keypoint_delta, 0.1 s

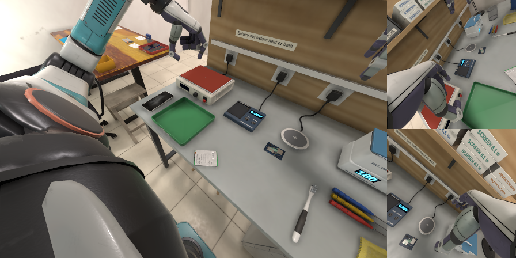R 359 118 268, 0 100 0, 70 0 72, 93, tips 15 -10 122, 21 103 119, 4 105 123, -13 105 119, -28 101 98. L -15 181 438, 1 100 -4, -99 0 -16, 32, tips 15 -12 113, 15 -83 114, 7 -36 87, -9 -31 78, -19 -32 71. Camera 445, 0 78 63, 100 0 0

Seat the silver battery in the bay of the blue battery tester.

R500500500500500500500500500 L507521477502499507494499490t500497500i500504499m500500499r500500499l501500499
